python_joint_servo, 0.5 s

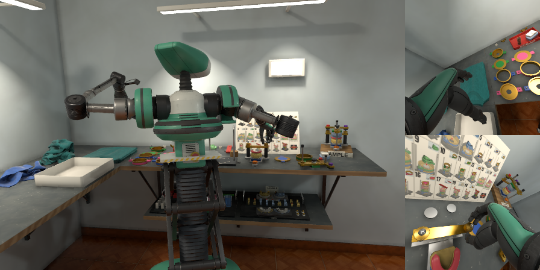R joints -49 52 53 135 36 -84 69, 312 -503 117, 0 1 -100, 54 -84 -1, 30, tips 15 25 124, 24 70 125, 6 70 124, -10 42 57, -22 41 52. L joints 83 94 -48 130 87 -83 37, 398 333 336, 0 1 -100, -100 -1 0, 96, tips 15 12 123, 21 -106 124, 4 -106 125, -13 -107 122, -28 -104 102. Torso joints 262. Base. Camera -1461 141 523, 97 -14 -19, -15 -99 -3
right.servo_j([-0.862, 0.910, 0.922, 2.349, 0.620, -1.474, 1.201])
right.gripper.move(0.030)
right.move_thumb(0.015, 0.025, 0.124)
right.move_index(0.024, 0.070, 0.125)
right.move_middle(0.006, 0.070, 0.124)
right.move_ring(-0.010, 0.042, 0.057)
right.move_little(-0.022, 0.041, 0.052)
left.servo_j([1.451, 1.648, -0.833, 2.261, 1.523, -1.445, 0.641])
left.gripper.move(0.096)
left.move_thumb(0.015, 0.012, 0.123)
left.move_index(0.021, -0.106, 0.124)
left.move_middle(0.004, -0.106, 0.125)
left.move_ring(-0.013, -0.107, 0.122)
left.move_little(-0.028, -0.104, 0.102)
torso.move(0.262)
base.move(0.000, 0.000, 0.000)

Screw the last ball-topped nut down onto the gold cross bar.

right.servo_j([-0.949, 0.808, 1.120, 2.122, 1.389, -1.065, -0.250])
right.gripper.move(0.033)
right.move_thumb(0.015, 0.023, 0.125)
right.move_index(0.023, 0.071, 0.125)
right.move_middle(0.006, 0.072, 0.125)
right.move_ring(-0.010, 0.040, 0.066)
right.move_little(-0.021, 0.039, 0.058)
left.servo_j([1.451, 1.647, -0.833, 2.261, 1.522, -1.445, 0.641])
